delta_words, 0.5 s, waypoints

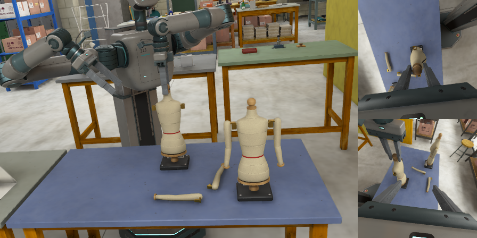R -277 329 1269, 67 74 -1, -2 0 -100, 108. L -95 402 1405, 0 100 0, 11 0 99, 40. Base. Camera 759, -4 36 93, 99 10 0

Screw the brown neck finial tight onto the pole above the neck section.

R right 0 tipaway 0 L right 1 near 2 ccw 79 B500500500
